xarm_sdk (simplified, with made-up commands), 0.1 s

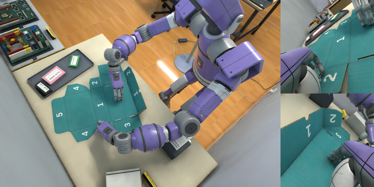R 510 -55 14, 10 2 -99, 3 100 3, 96, tips 15 -13 121, 21 106 124, 4 107 125, -13 107 122. L 644 160 4, 13 -16 -98, -44 88 -20, 29, tips 16 -16 107, 16 -77 107, 6 -44 74, -10 -40 66. Base. Camera 667 467 960, -26 -42 -87, -93 35 10
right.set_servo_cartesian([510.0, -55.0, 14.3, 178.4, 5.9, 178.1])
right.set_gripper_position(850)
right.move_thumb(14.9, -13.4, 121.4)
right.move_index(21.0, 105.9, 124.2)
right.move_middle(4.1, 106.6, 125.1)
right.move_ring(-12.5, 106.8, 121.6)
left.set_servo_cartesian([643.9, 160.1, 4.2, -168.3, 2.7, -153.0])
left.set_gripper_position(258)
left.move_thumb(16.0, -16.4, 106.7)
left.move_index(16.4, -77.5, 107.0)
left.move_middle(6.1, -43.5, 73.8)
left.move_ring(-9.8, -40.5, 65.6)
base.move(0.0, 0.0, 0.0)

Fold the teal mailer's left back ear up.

right.set_servo_cartesian([507.0, -56.8, -2.6, 178.2, 4.8, 178.1])
right.set_gripper_position(798)
right.move_thumb(18.6, -8.4, 122.9)
right.move_index(21.1, 105.6, 124.3)
right.move_middle(5.0, 100.3, 127.4)
right.move_ring(-12.6, 106.7, 121.6)
left.set_servo_cartesian([645.2, 142.7, 9.7, -168.2, 3.2, -154.3])
left.set_gripper_position(257)
left.move_thumb(16.0, -15.6, 106.3)
left.move_index(16.5, -77.1, 106.9)
left.move_middle(6.1, -42.8, 74.4)
left.move_ring(-10.6, -40.4, 65.7)
